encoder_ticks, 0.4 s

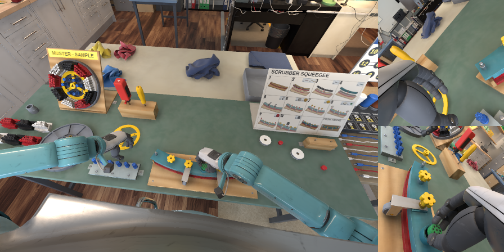R joints 18 28 -59 114 17 -59 20, 325 -20 96, 1 6 -100, 69 72 5, 15, tips 16 32 124, 24 62 125, 6 62 125. L joints 14 74 -55 128 13 -48 65, 331 294 128, 0 0 -100, -98 18 0, 38, tips 15 -20 124, 23 -73 125, 7 -73 125. Torso joints 476. Base. Camera 96 10 682, 57 8 -82, 14 -99 0
2252,2368,1375,3351,2246,1382,2277,15,16,32,124,24,62,125,6,62,125,2202,2892,1421,3509,2198,1508,2783,38,15,-20,124,23,-73,125,7,-73,125,476,0,0,2048

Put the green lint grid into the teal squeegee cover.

2248,2366,1373,3338,2241,1394,2275,0,18,60,112,22,48,120,6,47,118,2201,2893,1421,3509,2197,1507,2783,38,15,-20,124,23,-73,125,7,-73,125,476,0,0,2048
